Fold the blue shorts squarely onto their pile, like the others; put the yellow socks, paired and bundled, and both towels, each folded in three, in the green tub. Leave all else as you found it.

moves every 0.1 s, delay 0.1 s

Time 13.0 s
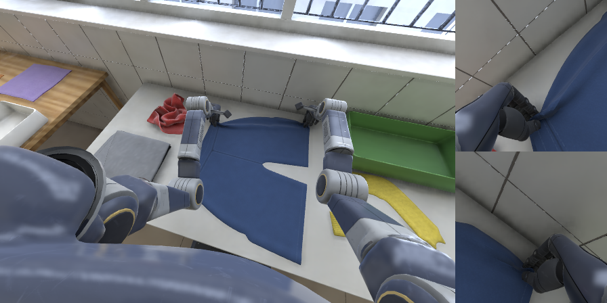C559 R598659383500600500528500596000t516534625i522549625m504548624r488547622l473548609e573605282 L488659385500600500471500404001t516467625i522450626m502451625r487453622l472451609e471625286 E517559

Lt504463483
hold
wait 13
R500498498 L499498499500500500500
R499491497 L499493498501500500500
R498482495502500499500 L500487497
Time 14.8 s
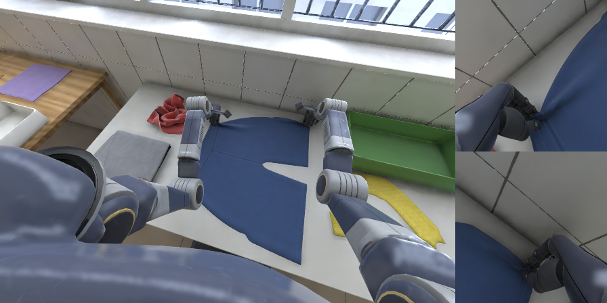C559 R598659383500600500528500596000t516534625i522549625m506548625r488547622l473548609e573606281 L488659385500600500471500404001t515466625i521449626m502451626r488453622l472451609e470626285 E517559

R497475493503500499500 L500482496502500499500
R497472492502500499500 L499481496503500499500
R498472492502500499500 L499483496503500499500
R498474491503500500500 L499486496502500499500
R497474490503500500500 L499488496502500499500
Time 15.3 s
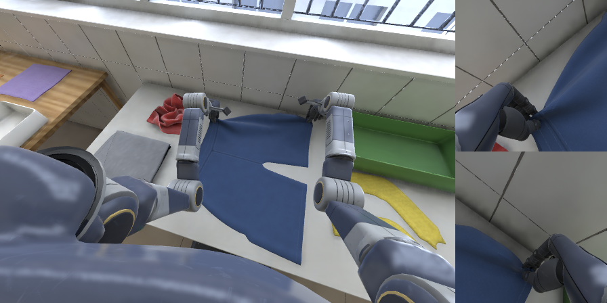C559 R596646380502600504529496596000t515535624i522549625m506548625r488547622l473548609e572610277 L488651383501600504471504404001t515466625i521449626m502451626r488453622l472451609e470626284 E517559

R497474489502500499500 L498488495503500499500
R497474488502499499500 L498489494503500499500
R496475486503499499500 L498490494503500499500
R496476486503500499500 L498490495503500499500
R496477485503500499500 L498490495503500500500
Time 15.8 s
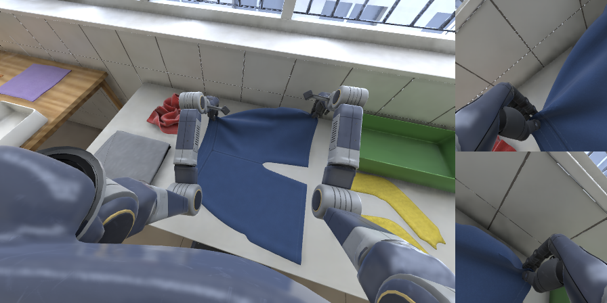C559 R595633374503599510528490596000t515535624i522549625m506548625r488547622l473548609e572614273 L487645381503600509471510405001t515466625i521449626m502451626r488453622l472451609e469627281 E517559

R496478485502500499500m499491495 L498491494503500499500
R495479484502500499500 L498492493503500499500
R495480483503500499500 L498492493503500499500
R495480482504500499500t504534484 L498492493503500499500
R495481480503500499500 L498492493504500499500
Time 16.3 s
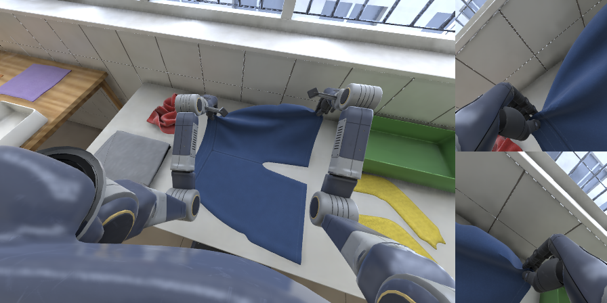C559 R592621366505599515528484595000t515535624i522549625m505548625r488547622l473548609e570617269 L486640378505599515471516405001t515466625i521449626m502451626r488453622l472451609e468629278 E517559

R494482479503500499500 L497493493504500499500
R494483478503500499500 L497493493504500499500
R493484477503500499500 L498494492503500499500
R493485477503500500500 L498494492503500499500
R495488482502499500500 L498495493503500499500
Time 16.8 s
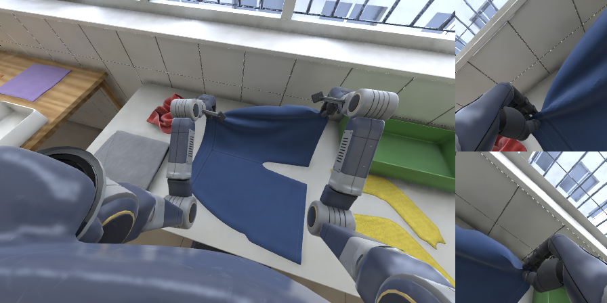C559 R589611355507597522528477593000t515535624i522549625m505548625r488547622l473548609e569621264 L485637375506597522472523407001t515466625i521449626m502451626r488453622l472451609e465630273 E517559

R497492487502500499500 L498496495i497522490
R498496493
hold
Lm503511495
hold
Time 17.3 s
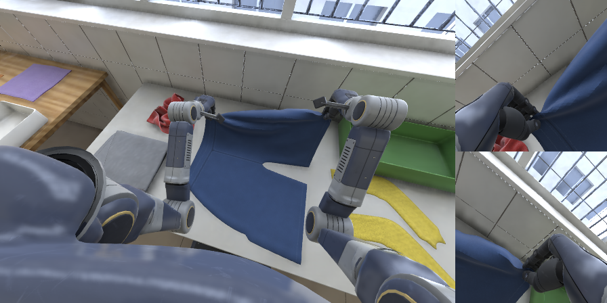C559 R588608349508596525528474592000t515535624i522549625m505549625r488547622l473548609e568623261 L485635373507597524472525407001t516466625i522449626m502451626r488453622l472451609e464631271 E517559

Lt503463483
hold
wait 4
B499500500
B492500500
B479500500
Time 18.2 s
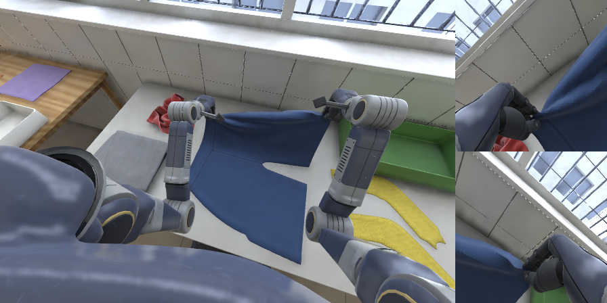C559 R587608349508597525528474592000t515535624i522549625m505549625r488547622l473548609e568623261 L485635373507597524472525407001t516466625i522450626m502452626r488453622l472451609e464631270 E517559

R499497496500499500500 B465500500
B453500499
B445500499
B441500499
B441500500
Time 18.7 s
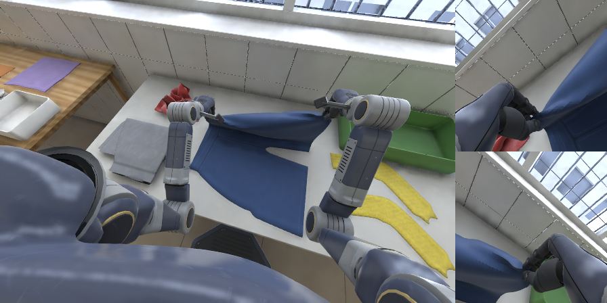C559 R587607349507597525527474593000t515535624i522549625m505549625r488547622l473548609e569623265 L485635373507597524472525407001t516466625i522450626m502452626r488453622l472451609e465631273 E517559

B443500500
B449500500
B459500499
B471500499
B484500500
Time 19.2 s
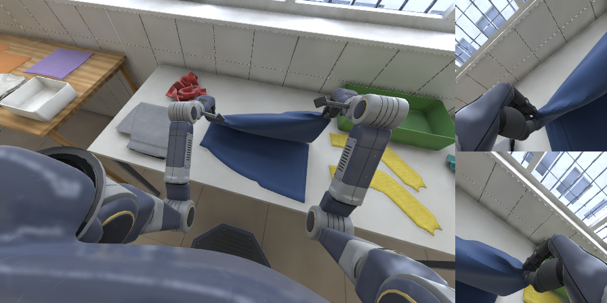C559 R588607350507596525527474593000t515535624i522549625m505549625r488547622l473548609e569623265 L485635374507597525472526408001t516466625i522450626m502452626r488453622l472451609e465631274 E517559

L501502502500500500500
hold
hold
L499498498
hold
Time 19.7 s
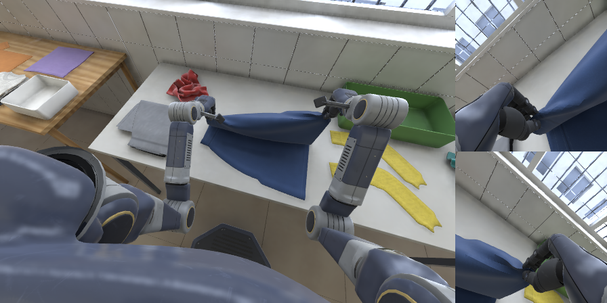C559 R587608349507597524527475593000t515535624i522549625m505549625r488547622l473548609e568622261 L485636373507597524472525407001t516466625i522450626m502452626r488453622l472451609e464631270 E517559

hold
hold
R500500500
hold
hold
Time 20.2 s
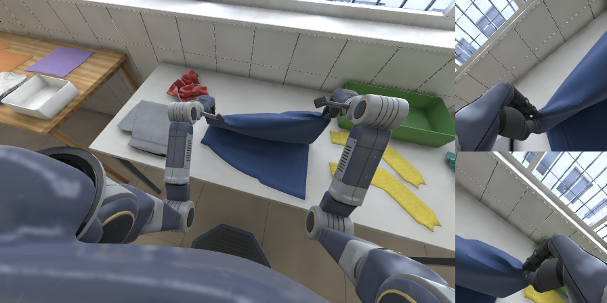C559 R587608349507597525527474593000t515535624i522549625m505549625r488547622l473548609e568623261 L485635373507597525472526407001t516466625i522450626m502452626r488453622l472451609e464631270 E517559

hold
hold
hold
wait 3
R498503494502500499500 L499501498502500499500
R497508489504500499500 L499503498504500499500
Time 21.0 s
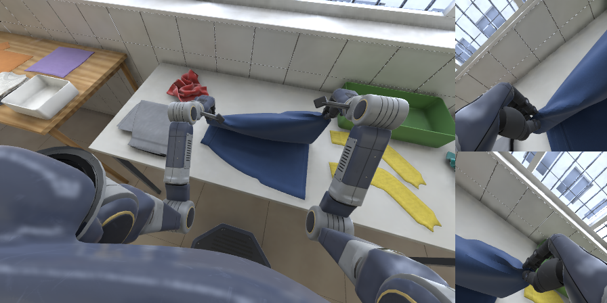C559 R587608349507596525527474593000t515535624i522549625m505549625r488547622l473548609e568623261 L485635373508597525472526408001t516466625i522450626m502452626r488453622l472451609e464631270 E517559

R495513484505500499500 L499505497506500499500
R494517480507500498500 L499507497507499498500
R493520478508500498500 L498508496507499497500
R493520478508500498500 L498507496508500497500
R494520479507500498500 L498507496508500498500m503511494
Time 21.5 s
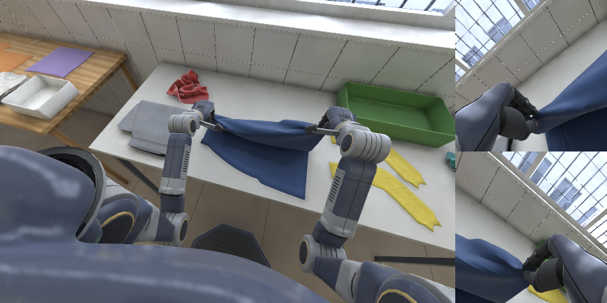C559 R584617340510593537526462589000t515535624i522550625m505549625r488547622l473548609e562630244 L484639372511593536474537411001t516466625i522450626m502451626r488453622l472451609e460632262 E517559

R494520479507500498500 L498508495507500498500
R493520479506500498500 L498508494506500498500
R493520479506500498500 L498507493506500498500t503463483
R493520480507499498500 L498507493507500498500
R494521479507500498500 L497507493507500498500
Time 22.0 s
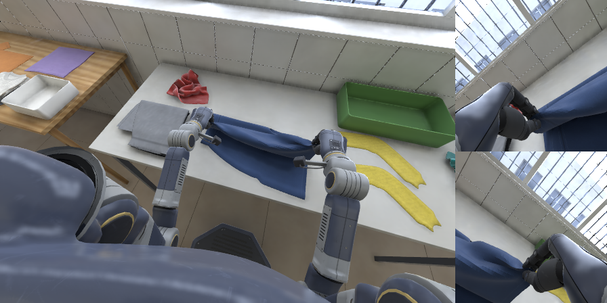C559 R581628330514587548524450583000t515536624i522550625m505549625r488547622l473548609e553632218 L483643370514587547476550417001t517466625i522449626m507451627r488453622l472451609e454632252 E517559

R493521479506500498500 L497507493507500498500
R493520480506500498500 L498507493506500498500
R493521480507500498500 L498508494507500498500
R493521480507500498500 L498508494507500498500
R493521480508500498500 L497508493507500498500
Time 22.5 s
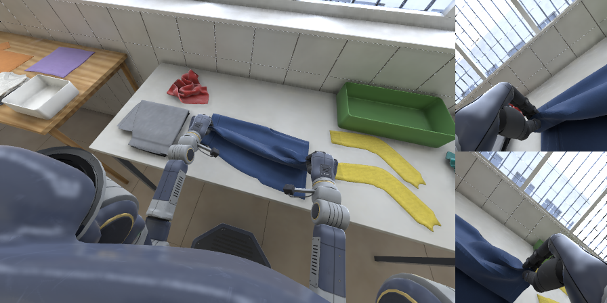C559 R577639319517579558522439576000t515536624i522550626m505549625r488547622l473548609e545625197 L482647368517579558478561424001t517466625i522449626m507451627r488453622l472451609e449631244 E517559

R493521480508500498500 L497508493508500498500
R493521480507500498500 L498509493508500498500
R494520481507500498500 L497508494507500498500
R495516485506500498500 L496506495505499498500
R496511490504500499500 L497504497504499499500
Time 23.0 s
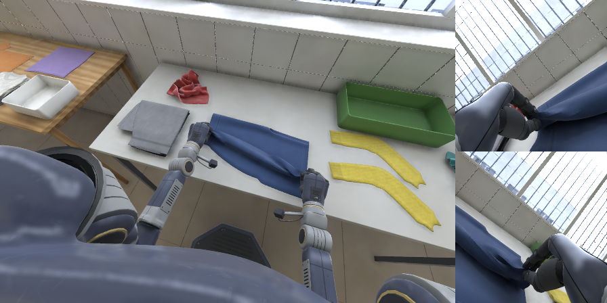C559 R574650309520570569519429567000t515536624i522550626m505549625r488547622l473548609e542618184 L481651365520570568480571433001t517465625i522449626m507450627r488453622l472451609e440629240 E517559

R498505495
hold
hold
L500500499
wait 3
Rt504532485l500501500 L500499499
Rt503523490i498489495m499498498r499506501l498506501 L500498500t501474489i497512495m498506495r499494501l499494501
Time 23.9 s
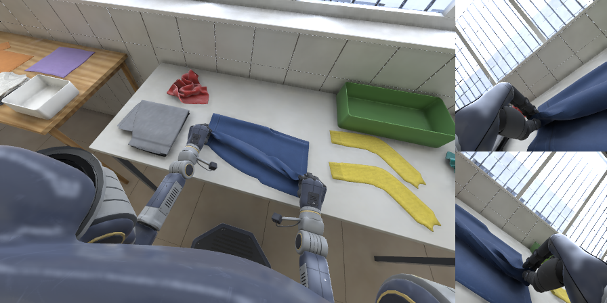C559 R573652308520568570519427566000t515536624i522550626m505549625r488547622l473548609e541616182 L481652365520569570481573434001t517465625i522449626m507450627r488453622l472451609e437628240 E517559

R500498499t501502498i499509501m498514501r499515501l497515502 L500498500t499496497i499494500m497487500r499484501l498486501
Rt500485500i500522500m499524500r500524500l500525500 L500498499t499515500i500479500m498476500r500476500l500475500
R500498499t500479501i499521500m500522500r500524500 L500498499t499519500i500478499m499482499r500478499l501481500
Ri499515499m500514500r501513499 L500498499t500518501i500482499m500487498r501487499l501489499
R500499500t500492500i499507499r501505499l501506499 Lt500507500i500493499r501494499l501494499
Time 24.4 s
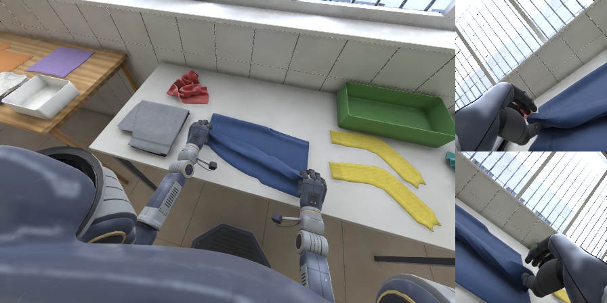C559 R573652308520568570519427566029t515526624i522568626m504570625r487571623l472572610e541616182 L481652365520568570481573434029t515476625i521431626m504430627r487430622l472429610e438628240 E517559

R500498500t500498500 L500498499t500501500
Lm500499500r500499500
R500499498t500501500 L499498499
R499499493 L497498494
R498498487499500500500 L494498488499500500500
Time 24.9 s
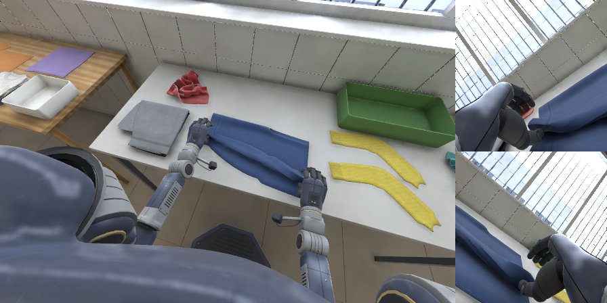C559 R573651308520568570519427566042t515518624i521575625m504575626r488576622l473578609e541616182 L481651364520569570481573434042t515482625i521424625m504425625r488424622l472423609e438628239 E517559

R497497480498500501500 L491497483498500500500
R497495477497500501500 L489496480497500501500
R497494478495500501500 L489494480495500502500
R498492482493500502500 L490491483493501502500
R499488485492500503500 L491487486492501502500
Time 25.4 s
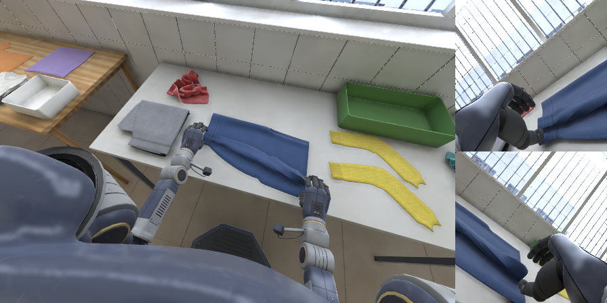C559 R572649298520572566520431569042t515519624i521575625m504575626r488576622l473578609e540608174 L476649356519572566480569430042t515482625i521424625m504425625r488424622l472423609e436625231 E517559

R499483487491500503500 L491483488490500503500
R499478489490500503500 L491477490489500503500
R500475491490500503500 L492475491490500503500
R500478494492500502500 L493479494492500502500
R499484497494500501500 L495485497494500501500
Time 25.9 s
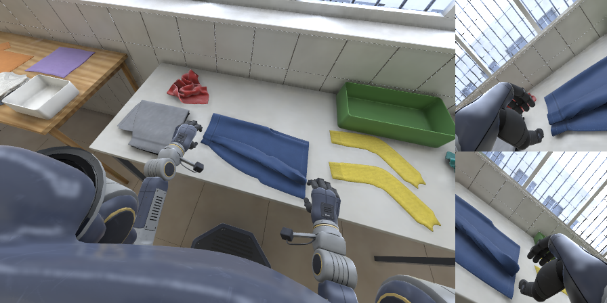C559 R571640291515584553524445580042t515519624i521575625m504575626r488576622l473578609e540601168 L471639349515584552476555420042t515482625i521424625m504425625r488424622l472423609e444625227 E517559

R500492499 L498491499497500501500
R500497500
hold
hold
hold
hold
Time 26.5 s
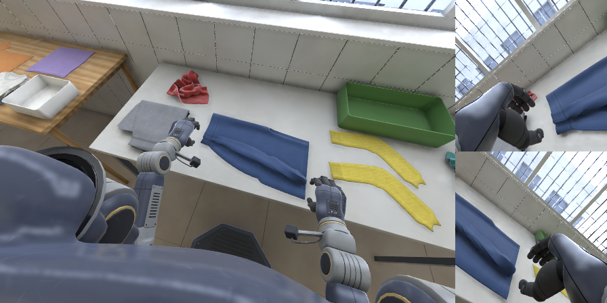C559 R571635290514586548524450583042t515519624i521575625m504575626r488576622l473578609e539601168 L469635348514587548476550417042t515482625i521424625m504425625r488424622l472423609e446626229 E517559

R500501500
L501500500
hold
L500500500
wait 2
R499500506497500502500t500491500i500508500m500509499r500509500l500508500 L506500502497501501500t500508500i500492500m500491500r500492500l500491500
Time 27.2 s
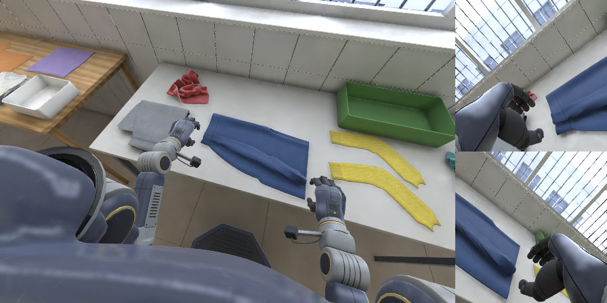C559 R571636290514586548524450583042t515519624i521575625m504575626r488576622l473578609e539601168 L470635348514587548476550417042t515482625i521424625m504425625r488424622l472423609e446626229 E517559

R498500513493501503500t500484500i500515500m500516499r500514500l501512500 L513500504494502502500t500515500i500485500m500484500r500486500l501488500
R498499521490503504500m500513500r500514500 L520500506490503504500r500486500
R497500525488504505500 L524500508487503505500m500493500
R497500526487503505500l500503499 L525501509486503506500l499496499
R497501525486503506500l499503499 L524501508486504506500l499497499
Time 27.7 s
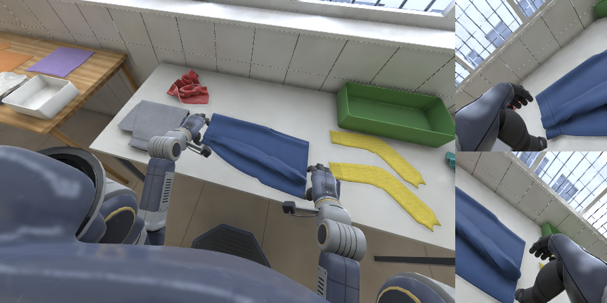C559 R570636299510594533531466589072t515503624i521590625m504590625r488591622l473590609e538616183 L479636351510594532469534411071t515496625i521410625m504409625r487409622l473410609e450631241 E517559

R497502524486504506500 L524501507487504505500
R498502523486504505500 L523502506487504505500
R497502521486503505500 L522503505486504506500
R496503520486503506500 L521504505486504506500
R496504520486504506500 L521505505487503505500
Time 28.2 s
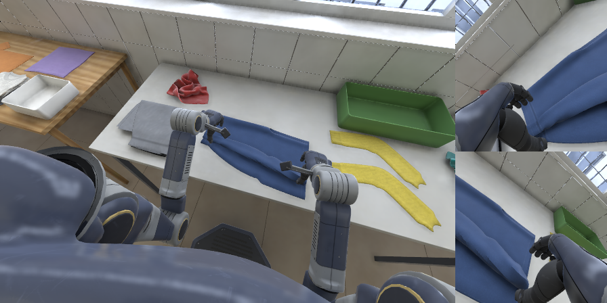C559 R568638311501600507539493592073t515503624i521590625m504590625r488592622l472593608e552632216 L491638353500600506460506408072t515497625i521410625m504409625r487409622l472408608e460632264 E517559

R497504519486504505500 L521505505487503505500
R497505518486504505500 L520506504487504506500
R496506517487503506500 L519507503487504505500
R496509517490503505500 L519510502490503504500
R496514515493502503500 L519513501493502503500
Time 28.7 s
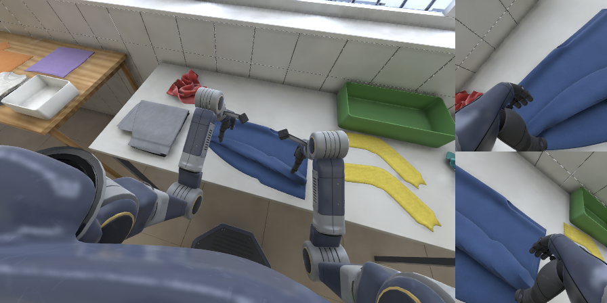C559 R565641321490598481545521587073t515503624i521590625m504590625r488592622l472593608e564630242 L502642355490598481455479413072t515497625i521410625m504409625r487409622l472408608e469627281 E517559

R495522512 L516520501
R496528509 L513525500
R497525503 L507522497
R498516498 L501515496
R499508497 L499508497
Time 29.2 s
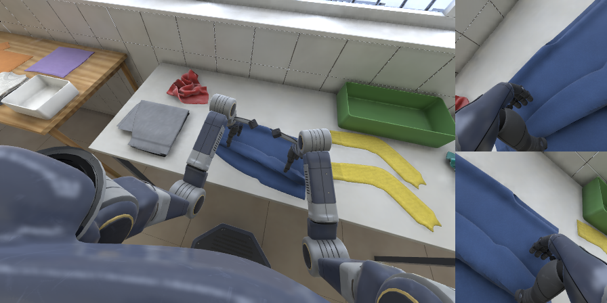C559 R564653325488597477545526585073t515503624i521590625m504590625r488592622l472593608e565630245 L508653355487597477455474415072t515497625i521410625m504409625r487409622l472408608e471627282 E517559

L499502498
R500500499
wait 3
L499499499
R499498498 L499499498
hold
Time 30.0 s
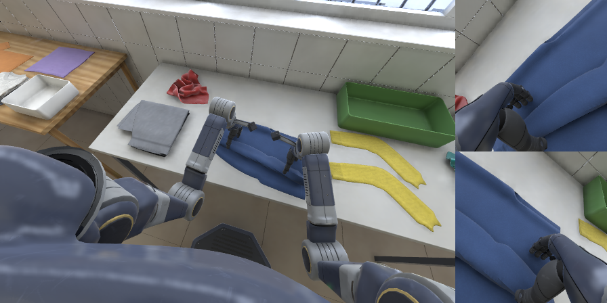C559 R564654325488597477545526585073t515503624i521590625m504590625r488592622l472593608e564630243 L508654354488597477455474415072t515497625i521410625m504409625r487409622l472408608e470627280 E517559

hold
hold
R499500497 L498499497
R497500493 L497499493
R495499489 L495499489
R493499486 L494499487
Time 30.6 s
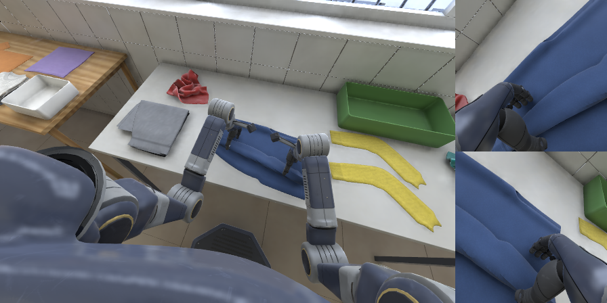C559 R563654323488597477545526585073t515503624i521590625m504590625r488592622l472593608e563631242 L507654352488597477455474415072t515497625i521410625m504409625r487409622l472408608e469628279 E517559

R493500485 L493500486
R493499485 L493500485
R493499485 L493500485
R493500485 L494499486
R493500485 L494499486
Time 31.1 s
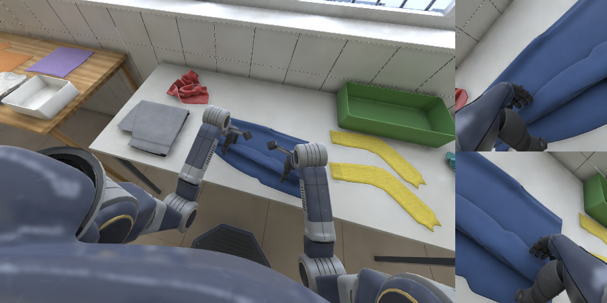C559 R559654315488597478545525585073t515503624i521590625m504590625r488592622l472593608e561632235 L503654345488597478455475415072t515497625i521410625m504409625r487409622l472408608e466630273 E517559

R493499485 L493500486
R494499485 L493500485
R494500486 L494499486
R495500489 L495499489
R496500492 L496500493
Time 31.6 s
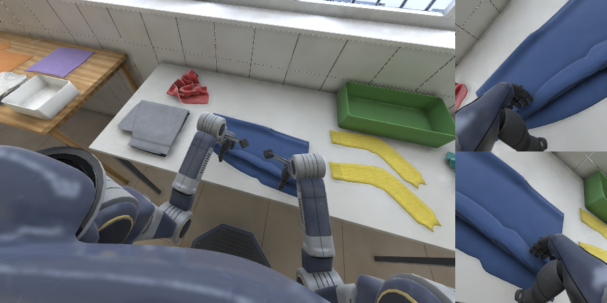C559 R555654308488597477545526585073t515503624i521590625m504590625r488592622l472593608e558633228 L500654338488597478455474415072t515497625i521410625m504409625r487409622l472408608e462632267 E517559

L498500496
hold
R500499499
hold
R499499498
R497500494 L498499494
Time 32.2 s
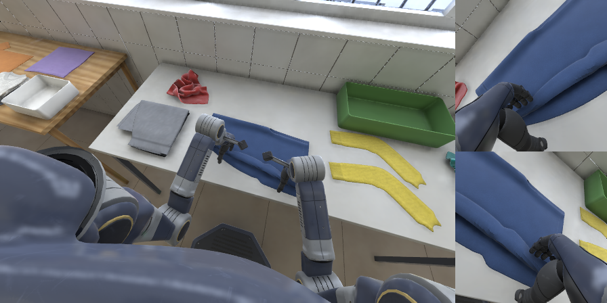C559 R555654306488597477545526585073t515503624i521590625m504590625r488592622l472593608e558633226 L499654336488597477455474415072t515497625i521410625m504409625r487409622l472408608e461632265 E517559

R494500488 L496499489
R491499482 L494500483
R489499478 L492499480
R489500478 L491499480
R490500480 L491500482
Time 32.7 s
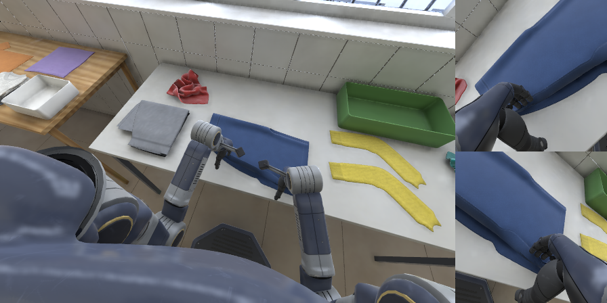C559 R551654298488597478545525585073t515503624i521590625m504590625r488592622l472593608e555632219 L497654329488597478455475415072t515497625i521410625m504409625r487409622l472408608e457633260 E517559

R492500483 L491500484
R494500485 L491500486
R495498488 L492498488
R497496490 L492496490
R498492491 L491491491
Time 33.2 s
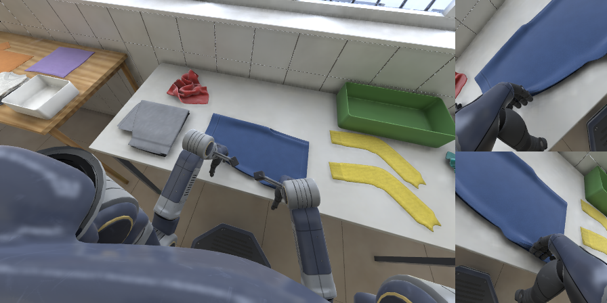C559 R547653291488597478545525585073t515503624i521590625m504590625r488592622l472593608e553631210 L492653321488597478455475415072t515497625i521410625m504409625r487409622l472408608e452632252 E517559

R499486492 L491486492
R500481493 L491481494
R501479494 L491479496
R501482496 L492482497
R501487497 L494487498
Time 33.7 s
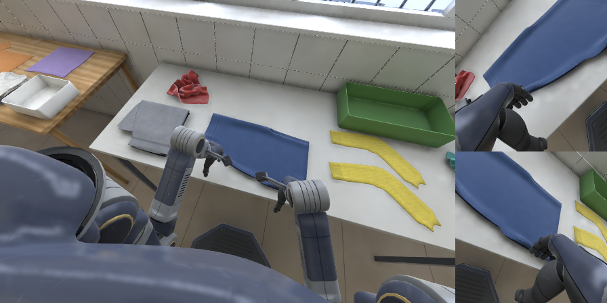C559 R547645287488597478545525585073t515503624i521590625m504590625r488592622l472593608e554631211 L487645319488597478454475415072t515497625i521410625m504409625r487409622l472408608e453632252 E517559

R501493498 L497493499
R500497499
hold
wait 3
R500500500
hold
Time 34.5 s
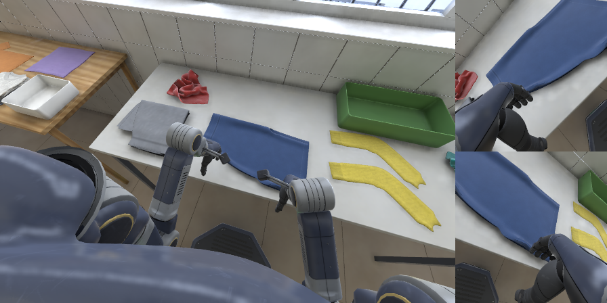C559 R547642287488597477545526585073t515503624i521590625m504590625r488592622l472593608e555632214 L486642318488597477455474415072t515497625i521410625m504409625r487409622l472408608e454632253 E517559

hold
R500500499 L500499499
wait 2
B500498502
B501493510
B503486521
B506478532
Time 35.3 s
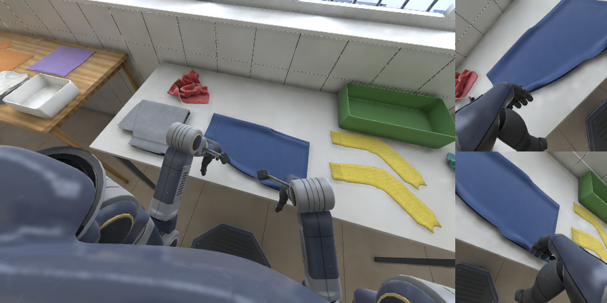C559 R548642287488597477545526585073t515503624i521590625m504590625r488592622l472593608e555632214 L486642318488597477454474415072t515497625i521410625m504409625r487409622l472408608e455632253 E517559

B507471541
B509465550
B511460559
B512455566
B513451571
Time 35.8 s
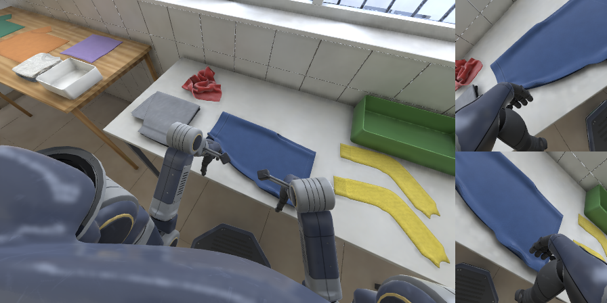C559 R548642287488597477545526585073t515503624i521590625m504590625r488592622l472593608e555632215 L486642318488597477454474415072t515497625i521410625m504409625r487409622l472408608e454633254 E517559

B514449574
B515448577
B515447578
B515447577
R500500500 B514449574
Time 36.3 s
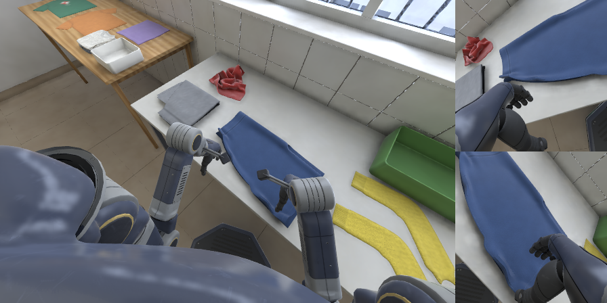C559 R547642287488597477545526585073t515503624i521590625m504590625r488592622l472593608e555632215 L486642318488597477455474415072t515497625i521410625m504409625r487409622l472408608e454633254 E517559

B513452570
B512456565
B511460559
B509466551
B507472541
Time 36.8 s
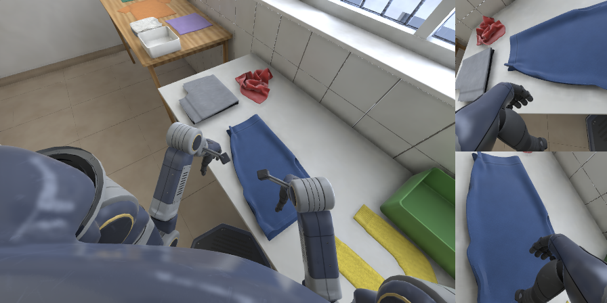C559 R547642287488597477545526585073t515503624i521590625m504590625r488592622l472593608e554632215 L486642318488597477455474415072t515497625i521410625m504409625r487409622l472408608e453633254 E517559

B505478531
B503485521
B502493510
hold
hold
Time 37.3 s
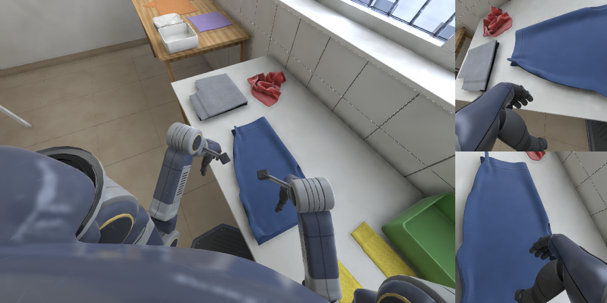C559 R547642287488597477545526585073t515503624i521590625m504590625r488592622l472593608e554632214 L486642318488597477455474415072t515497625i521410625m504409625r487409622l472408608e453632254 E517559

hold
hold
hold
R500499509501497500500t500507500i500493500m500494500r500495500l500491501
R498499520501494500500t500513500i500488500m500488500r500489500
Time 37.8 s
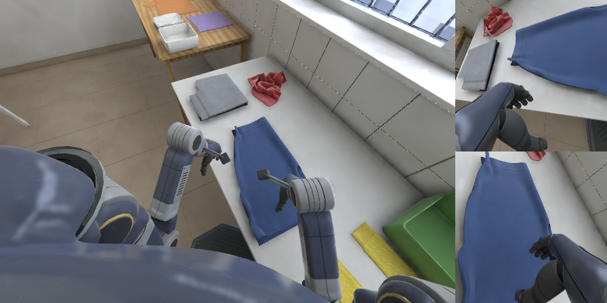C559 R547642287488597477545526585073t515503624i521590625m504590625r488592622l472593608e555632214 L486642318488597477455474415072t515497625i521410625m504409625r487409622l472408608e454632254 E517559

R497499531501492500500t500503500i500498500m500496500r500493500l500495501
R497499539502489499500t500510500i500496500m500498500r500493500l500496500
R497498543503488499500t500502500i501496500m500496500r500497500l500496500
R495498543503488500500t500504500r500496500
R494498542503488500500t500507499i500496500m500497499
